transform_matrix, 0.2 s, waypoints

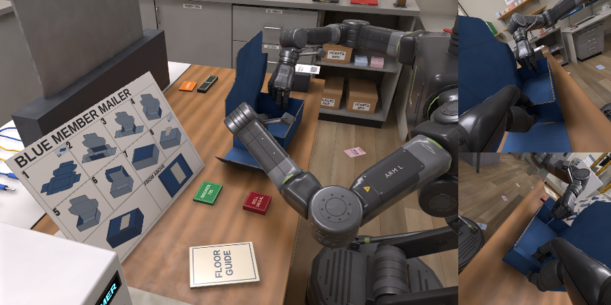R 456 -124 49, 1 -5 -100, 9 100 -5, 6, tips 15 35 124, 22 56 125, 6 55 124, -10 44 55, -22 42 51. L 465 109 44, -17 -26 -95, -21 95 -22, 0, tips 9 -47 122, 16 -57 126, 7 -45 62, -11 -42 55, -22 -41 51. Base. Camera 300 948 637, 25 -77 -59, -95 -31 0
right matrix: -0.996 0.086 0.009 0.456 0.085 0.995 -0.048 -0.124 -0.013 -0.047 -0.999 0.049; gripper: 0.006; thumb: 0.015 0.035 0.124; index: 0.022 0.056 0.125; middle: 0.006 0.055 0.124; ring: -0.010 0.044 0.055; little: -0.022 0.042 0.051
left matrix: -0.962 -0.213 -0.171 0.465 -0.164 0.951 -0.260 0.109 0.218 -0.222 -0.950 0.044; gripper: 0.000; thumb: 0.009 -0.047 0.122; index: 0.016 -0.057 0.126; middle: 0.007 -0.045 0.062; ring: -0.011 -0.042 0.055; little: -0.022 -0.041 0.051
base: 0.000 0.000 0.000

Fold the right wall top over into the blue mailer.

right matrix: -0.996 0.093 -0.003 0.457 0.093 0.995 -0.037 -0.124 0.000 -0.037 -0.999 0.058; gripper: 0.000; thumb: 0.016 0.045 0.121; index: 0.022 0.052 0.123; middle: 0.006 0.051 0.122; ring: -0.010 0.043 0.056; little: -0.021 0.042 0.051
left matrix: -0.954 -0.218 -0.206 0.463 -0.165 0.955 -0.246 0.111 0.250 -0.201 -0.947 0.029; thumb: 0.017 -0.059 0.117; index: 0.019 -0.038 0.118; middle: 0.006 -0.045 0.062; ring: -0.010 -0.042 0.056; little: -0.021 -0.041 0.052
